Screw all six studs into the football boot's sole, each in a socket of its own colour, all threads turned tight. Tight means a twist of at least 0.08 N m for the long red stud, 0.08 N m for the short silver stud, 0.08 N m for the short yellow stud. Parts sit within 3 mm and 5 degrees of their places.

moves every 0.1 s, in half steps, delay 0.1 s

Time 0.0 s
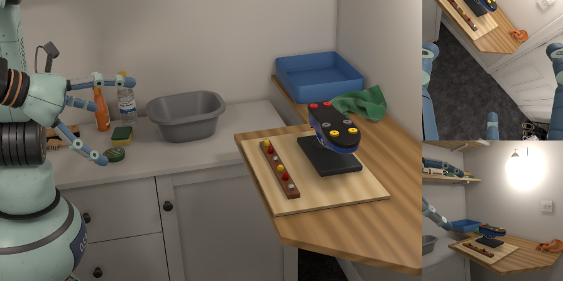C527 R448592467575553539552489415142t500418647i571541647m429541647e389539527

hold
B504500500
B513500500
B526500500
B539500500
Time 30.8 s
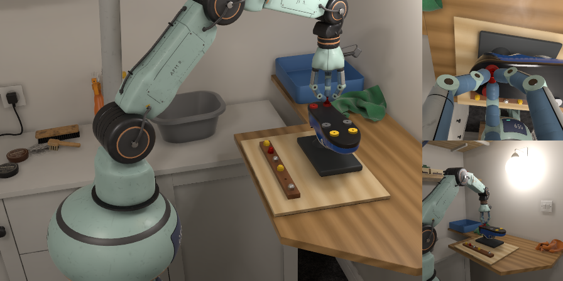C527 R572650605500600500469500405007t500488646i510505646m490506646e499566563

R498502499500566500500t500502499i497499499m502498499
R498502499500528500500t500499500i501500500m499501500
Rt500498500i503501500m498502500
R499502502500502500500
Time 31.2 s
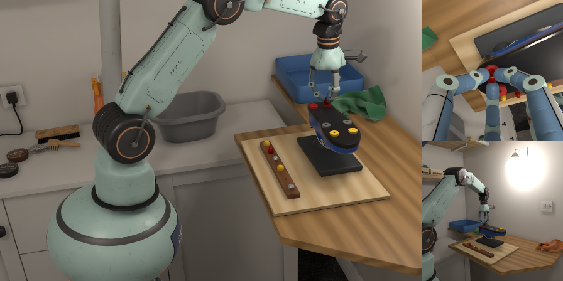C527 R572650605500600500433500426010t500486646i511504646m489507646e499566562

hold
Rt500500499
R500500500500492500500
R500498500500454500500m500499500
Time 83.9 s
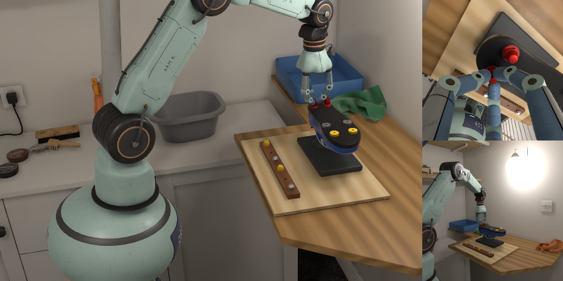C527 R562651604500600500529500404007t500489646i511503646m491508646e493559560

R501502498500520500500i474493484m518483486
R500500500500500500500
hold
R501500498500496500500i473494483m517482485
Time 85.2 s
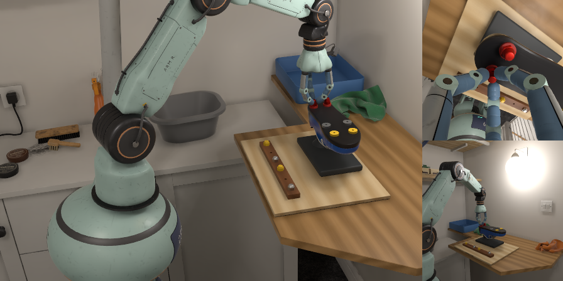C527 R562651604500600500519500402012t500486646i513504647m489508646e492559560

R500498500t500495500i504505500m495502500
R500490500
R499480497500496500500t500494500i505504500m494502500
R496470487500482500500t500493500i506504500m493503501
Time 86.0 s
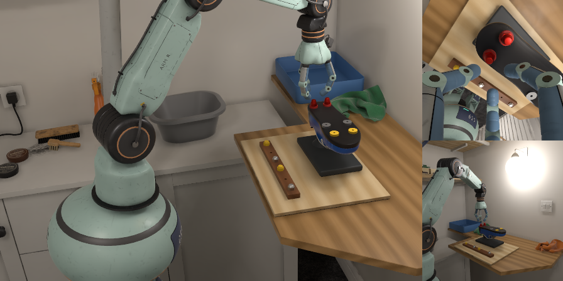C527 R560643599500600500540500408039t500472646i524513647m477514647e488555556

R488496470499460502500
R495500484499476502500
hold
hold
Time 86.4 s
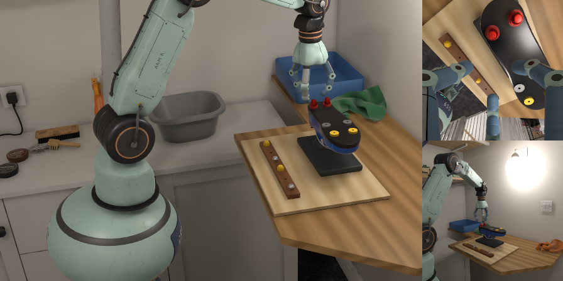C527 R557641591500600501563501422060t500462646i533519647m468519647e484552552

R500502500498500499500
hold
R500500500500500500500
Rm499500500
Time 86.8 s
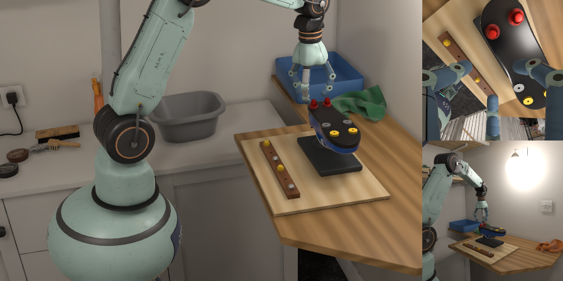C527 R557641591500600500563500422061t500461646i534519647m467519647e484552552

Rt500493502i505503502m494503502
Rt500479504i517510503m482510503
Rt500466502i529517502m471517502
Rt500468499i531518498m469518498
Rt500477496i522513496m478513496
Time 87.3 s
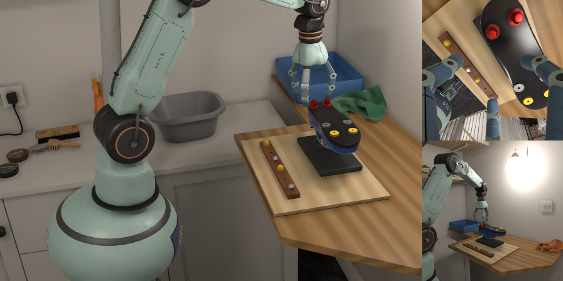C527 R557641591500600500563500422098t500442650i549528650m451528650e485552552

Rt500488497
hold
Ri502501500
hold
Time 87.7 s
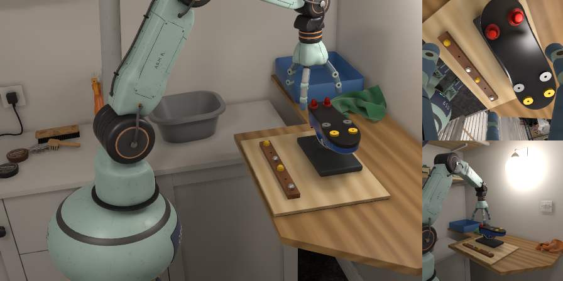C527 R557641591500600500563500422142t500418647i570540646m430541647e485552552

R498500495500490500500t500513500i489494500m511494500
R494498486500474500500i489494500
R489498472500454500500t500511500i491495500m510494500
R484498456500436500500t500507499i491495499m509495499
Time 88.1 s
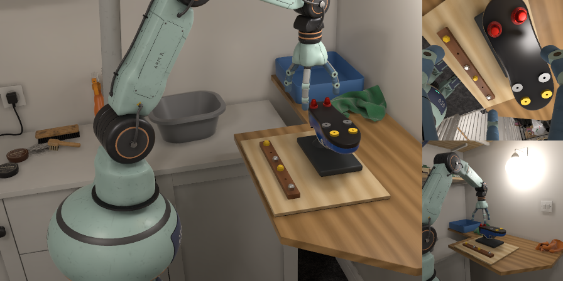C527 R557641590500600500570500428128t500428647i562536647m438536647e484551551

R479496440500428500500t500505500i490494500m510494500
R470496425500424500500t500505500i490494500m510494500
R469498415500426500500t500506500i490494500m511494500
R465498409497424501500t500507500i490494500m510494500
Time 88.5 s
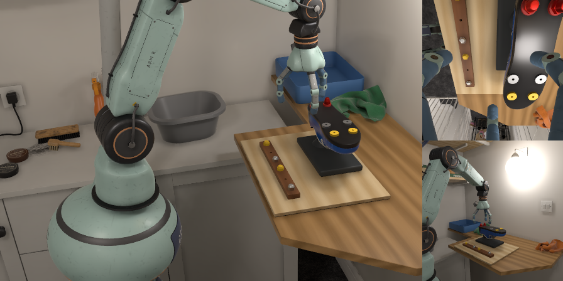C527 R552641578500600501596500473107t500435647i552530647m449530647e477547545

R465502409497424501500t500508500i490494500m510494500
R465508409497424501500t500508500i490494497m510494496
R468520412499424502500t500509500i490494493m510494492
R472540421499426502500t500509500i490494490m511494488
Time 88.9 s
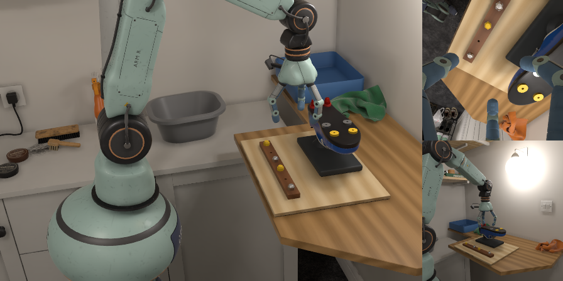C527 R544641557500600500595500530082t500444647i540523646m460523646e467542538

R479562438498424499500t500508500i489494489m511494490
R486580462498424499500t500512493i490494492m510494493
R492592480497424501500t500512490i491495496m509494497
R496596489497424501500t500512488i492495499m506497499
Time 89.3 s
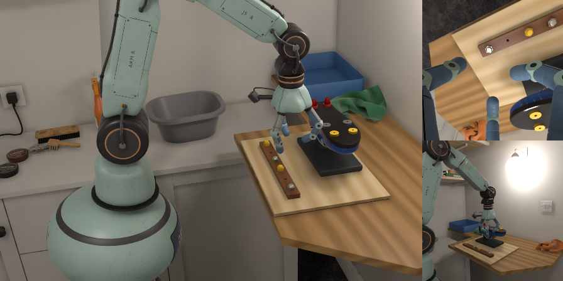C527 R538654544500600501564499577054t500456646i527515634m474515634e467542535

R500588496498422499500t500511491i495497499m505497499
R500574500500422500500t500509495i496498499m503498500
R498556499500432500500t500507498
R500538500501448498500t500506500
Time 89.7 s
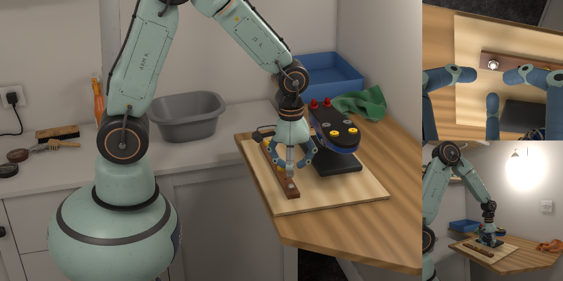C527 R538673543499600500511500599033t500471633i520511633m481511632e479547536

R500522500501466498500t500505500
R500508500498484499500m501500500
Rt500504498i496498498m504498497
Rt500501499i498499499m502499499
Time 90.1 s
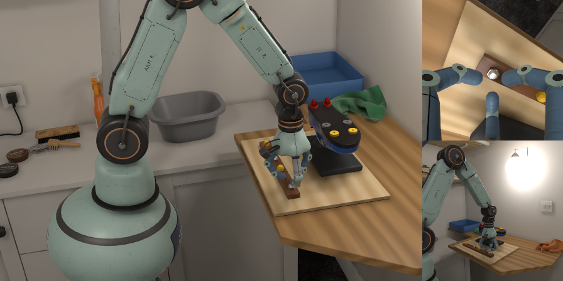C527 R538679542500600500483500599027t500477633i519511632m482510633e483549537

Rt500501500i500500501m499500500
R499508502
R501522503t500500501m498501501
R501530503
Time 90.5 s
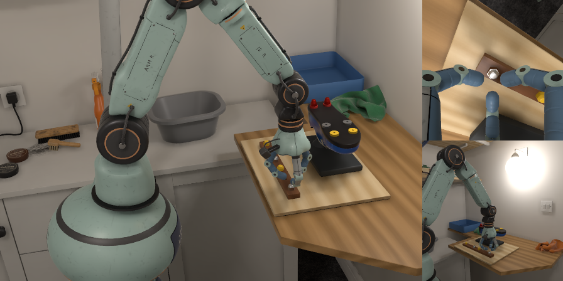C527 R538679543500600500483500599024t500479632i517510632m483510632e483549537

R499528502
R500520500
R500514500
R500508500
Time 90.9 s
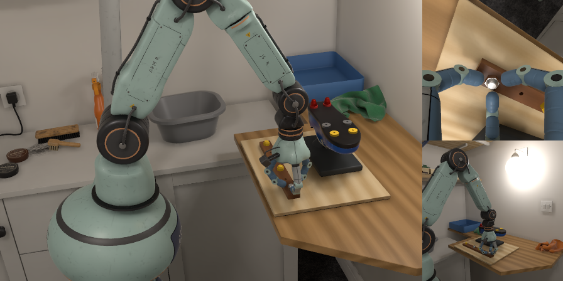C527 R538685543500600500483500599025t500479633i518510633m482510632e487552537

R500504500
hold
Rt500505500i496498500m504498500
hold
Rt500505500
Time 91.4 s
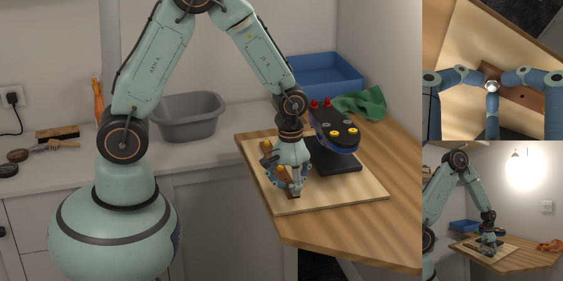C527 R538686543500600500483500599024t500480632i517510632m482510632e488552537

Rt500504500i496498500m504498500
Rt500500499i498499499m502499499
Rt500502498i496497497m504498497
Rt500502498i496497497m504498497
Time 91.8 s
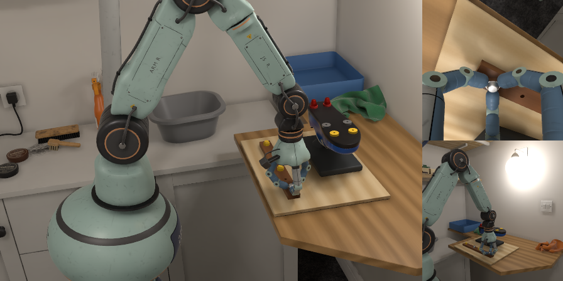C527 R538686543500600500483500599014t500485632i513508632m486508632e488552537

Rt500503499i496497498m504498498
hold
hold
hold
R500496500
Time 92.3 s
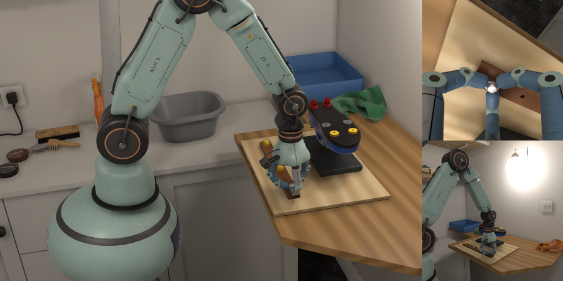C527 R538686543500600500483500599013t500485632i512507631m487507631e488552537

R500486500
R502470501
R502456501
R504440504502492501500
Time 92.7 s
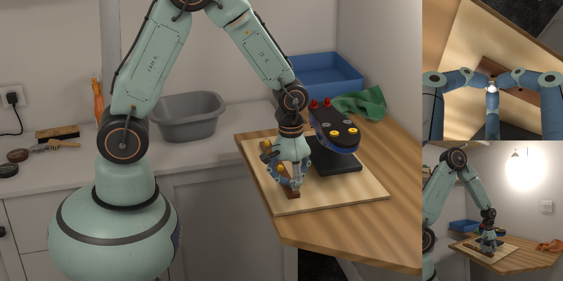C527 R538682543500600500483500599013t500485632i512507632m487507631e486551537

R511426510502482501500
R521420517500472500500
R530420524500464500500
R540426531499462502500
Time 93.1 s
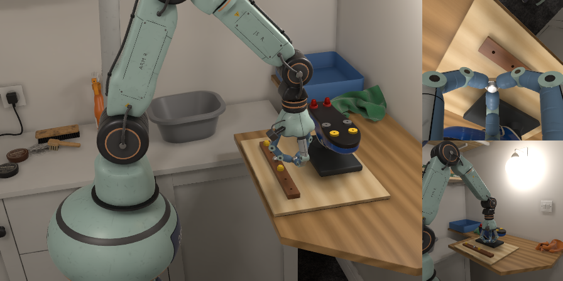C527 R541665546500600500467500595013t500485632i512507632m487507631e477546537

R550434538499462502500
R560446546500462500500
R564456550500462500500
R569466555500462500500
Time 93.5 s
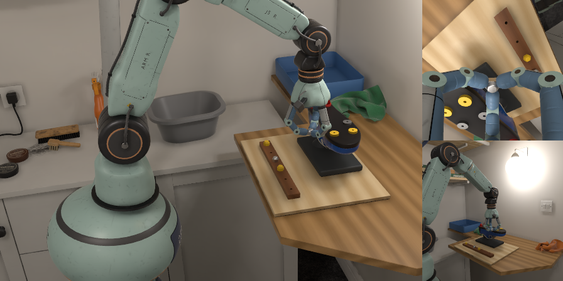C527 R553651555500600500441500581013t500485632i512507632m487507631e478546539

R571478555501462498500m503497498
R572488556501462498500
R567498554500464500500
R557506547500462500500
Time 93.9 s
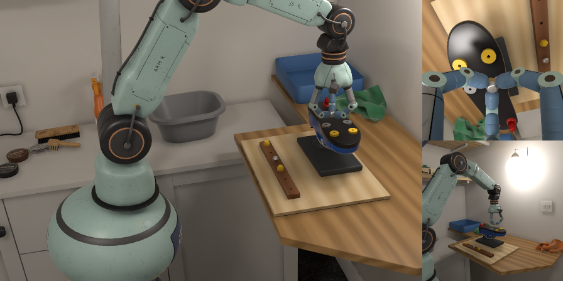C527 R569647566500600500421500561013t500485632i512507632m487506631e489553544

R547510537501464498500
R532510525501470498500
R521510515501476498500
R510506507
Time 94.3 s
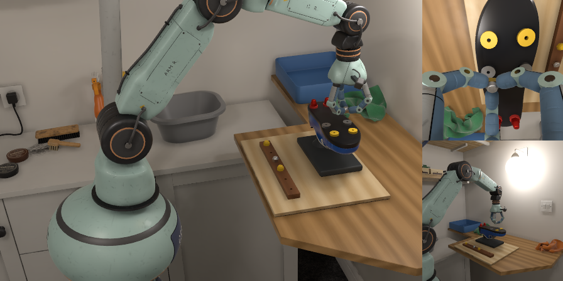C527 R578649574500600500408500539013t500485632i512507632m487506631e498561549

hold
hold
R500500500500500500500
hold
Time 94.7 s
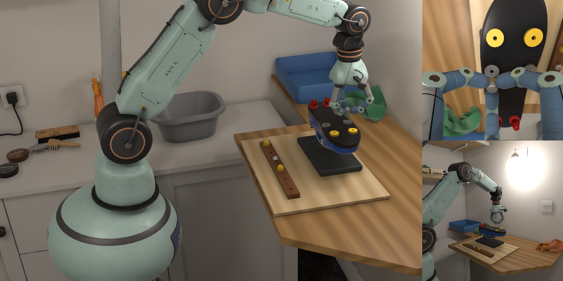C527 R579649574500600500407500536013t500485632i512507632m487506631e499562549

R500502500
R501510498
R502518496
R502520496
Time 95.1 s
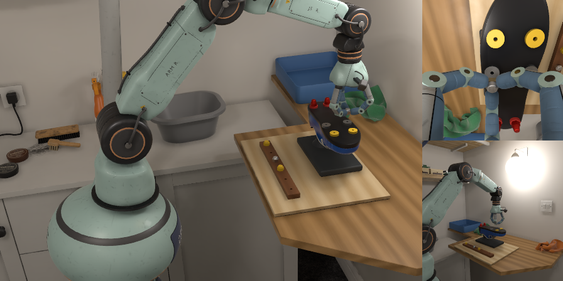C527 R579651574500600500407500536013t500485632i512507632m487506631e500562549

R501518498
R500514500
R499508502t500503498m503498499
R499506502
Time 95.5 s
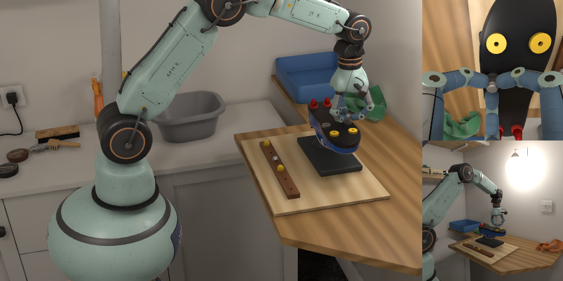C527 R579654574500600500407500536013t500485632i512507632m487506631e501563549

R500504500
R500504500
R500502500500508500500
R500502500502548501500
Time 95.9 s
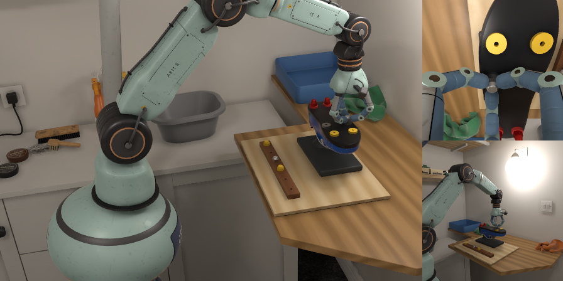C527 R579655574500600500407500536013t500486632i512507632m487507632e501563549

R500500500502592501500
R500500500500610500500
R500500500500614500500
R500500500500616500500
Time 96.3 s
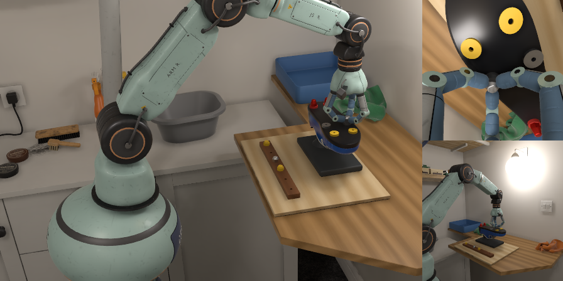C527 R579656574500600500451500587013t500486632i512506632m487507632e501563549

R501500498500616500500
R501500498500616500500
R500500500500618500500
R500500500500616500500t500502499m503497497
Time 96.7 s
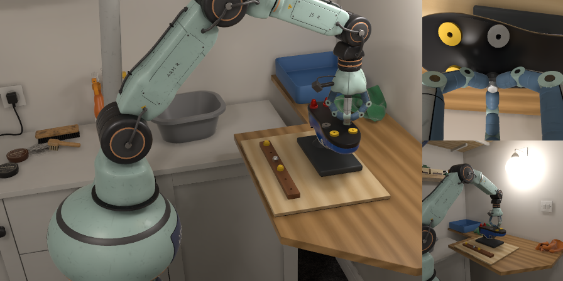C527 R579656574500600500536500593013t500486631i512507632m487507632e501563549

R501500498500614500500
R501500498501618498500
R501498498501618498500
R501498498502614501500
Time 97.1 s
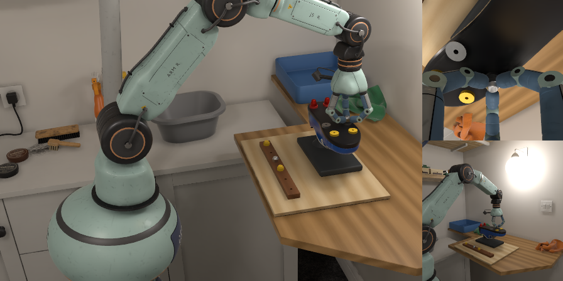C527 R579656574500600500595500532012t500486632i513506632m487507632e501563549

R500500500502616501500
R500500500500618500500
R498500499500618500500
R498500499501616498500
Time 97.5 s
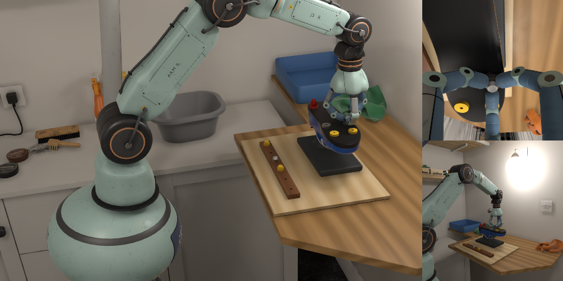C527 R579656574499600500590500457013t500485632i513506632m487507632e502564549

R500498500501618498500
R500498500500616500500
R500500500500616500500
R500500500500618500500
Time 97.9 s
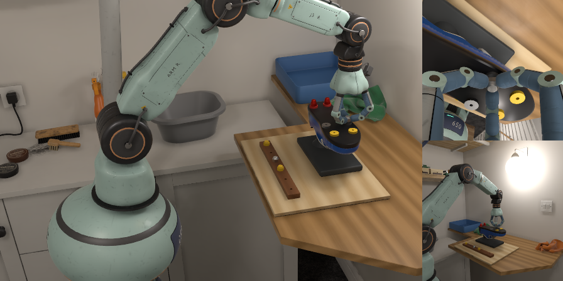C527 R579656574500600500525500403013t500485632i513506632m487507632e501563549

R500498500500618500500i495499497
R500498500500618500500
R500498500501606498500
R498494499501566498500
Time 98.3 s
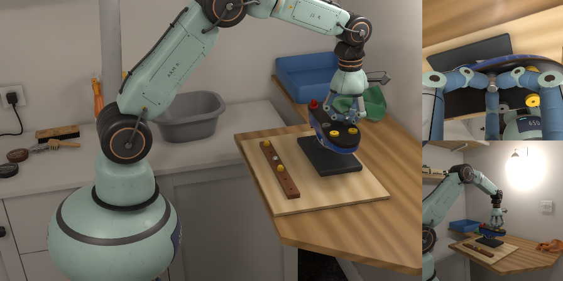C527 R579656574499600500441500419013t500485632i512507632m487507632e502564549

R498490499500526500500
hold
Rt500504498i496498498m503497499
hold
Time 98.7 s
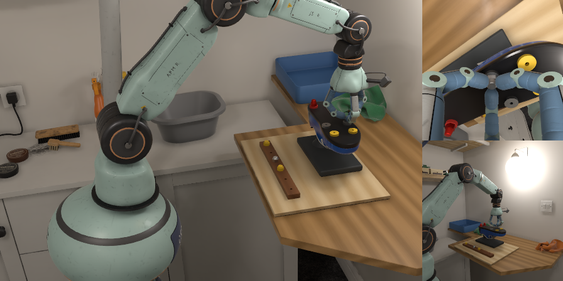C527 R579654574500600500419500441011t500486632i511507631m487506631e501563549

hold
R500500500t500502499i498499499m502499499
R500498500500492500500t500500499i500500499m500500499
R500498500500452500500t500498500i502501500m498501500
R500498500500408500500t500497500i503502500m497502500
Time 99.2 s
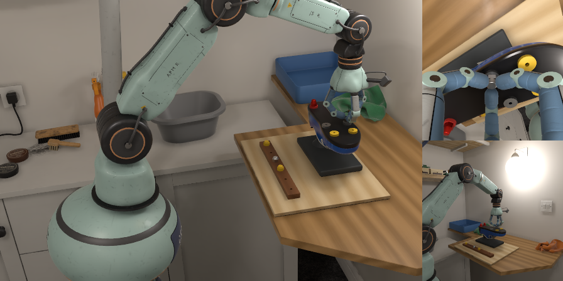C527 R579654574500600500424500435012t500485632i511507631m487506632e501563549

R500500500500388500500i502501500
R500500500500386500500t500498500i502501500
R500500500500386500500i502501500m499501500
R500500500500386500500i502501501m500501501
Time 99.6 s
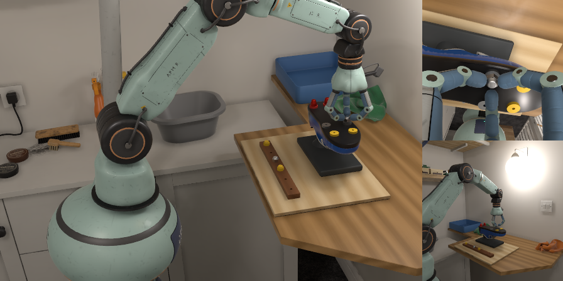C527 R579654574500600500486500401017t500483632i513508631m485507632e501563549

R500500500500382500500m500502501
R500500500500386500500i501500501
R500500500500384500500
R500500500500382500500
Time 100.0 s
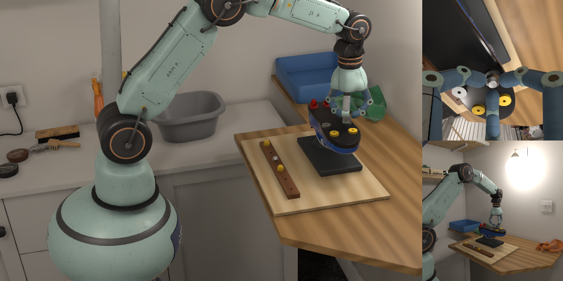C527 R579654574500600500575500433019t500482632i515509632m485509633e501563549

R500500500500384500500
R500500500498384499500
R500500500498386499500
R500500500499384502500
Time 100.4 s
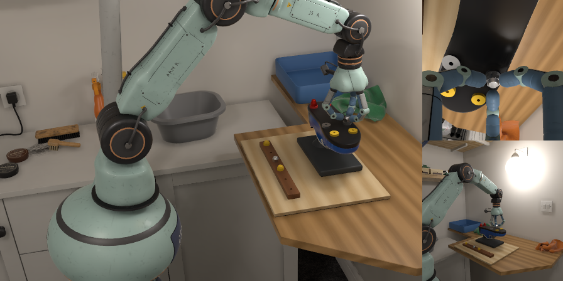C527 R579654574500600500600500504019t500482632i515509632m485509633e501563549

R500500500499386502500
R502500501500386500500
R500500500500386500500
R500500500500384500500
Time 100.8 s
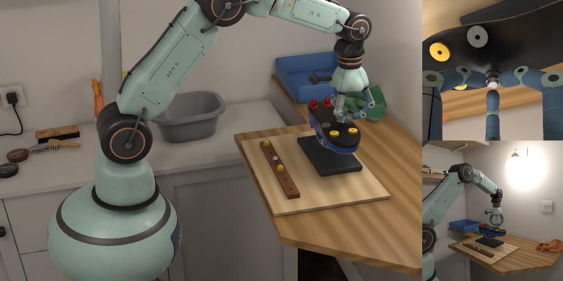C527 R579654574500600500561500579019t500482632i515509632m485509633e501563549

R500500500500386500500
R500500500500386500500
R500500500498386499500
R500500500498386499500
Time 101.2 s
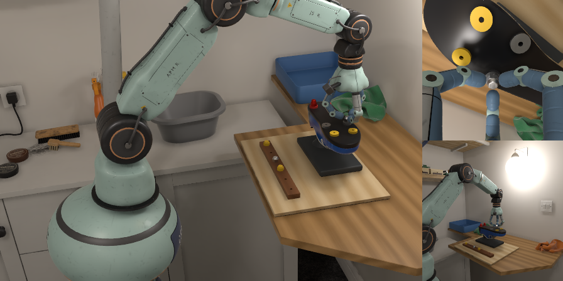C527 R579654574500600500468499595019t500482632i515509632m485509633e501563549

R500502500500384500500
R500504500500392500500t500505501i496498500m504497500
R500504500500430500500
R500500500500470500500i496497500m504497500
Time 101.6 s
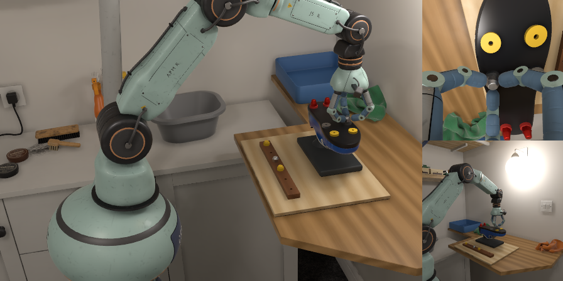C527 R579654574500600500412500548018t500483632i515509633m485509633e501563549

R500500500t500502500i496497500m501500500
Rt500501499i499499499m502499499
R500500500500500500500t500503498i497498498m505498497
Rt500504497i496498496m506497496
R500502500500508500500t500503498i497498497m505497497
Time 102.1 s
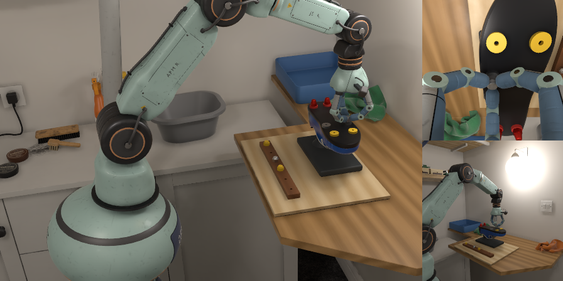C527 R579654574500600500407500536012t500486633i512507633m487507633e501563549

R500502500500548500500
R500502500500592500500
R500502500500614500500i496498497
R500502500500614500500
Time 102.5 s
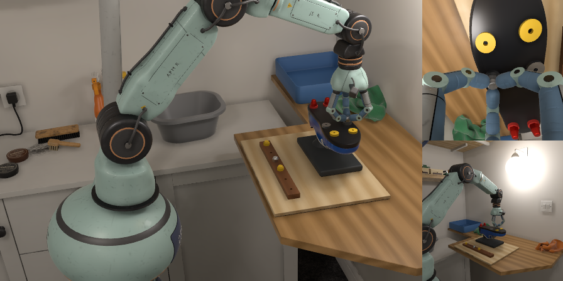C527 R579654574500600500425500567011t500487632i512506632m488507633e501563549

R500502500500616500500
R500502500500616500500
R500502500500614500500m504496497
R500502500502614501500
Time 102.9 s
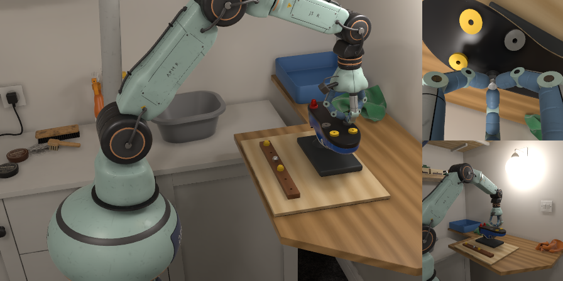C527 R579654574500600500492500600011t500487632i512507632m488507633e501563549

R500502500502616501500
R500502500500616500500
R500502500500616500500
R501502498500616500500
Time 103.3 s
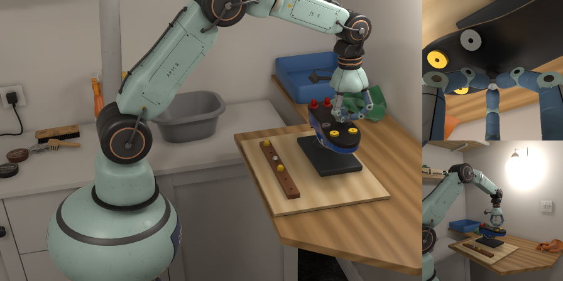C527 R579654574500600500578500562011t500487632i512506632m488507633e501563549

R501502498500616500500
R501502498501616498500
R501502498501616498500
R501502498500616500500
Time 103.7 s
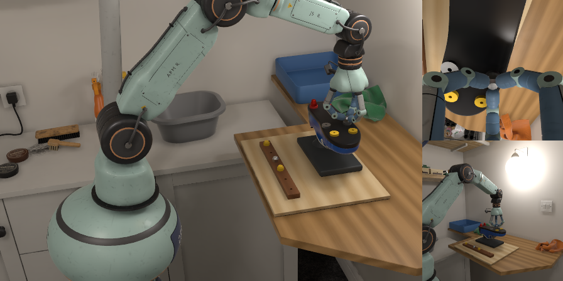C527 R579654574500600500598500480011t500487632i512506632m488507632e501563549

R501502498500616500500
R501502498500618500500i495499498
R498502499501616498500
R498502499501616498500
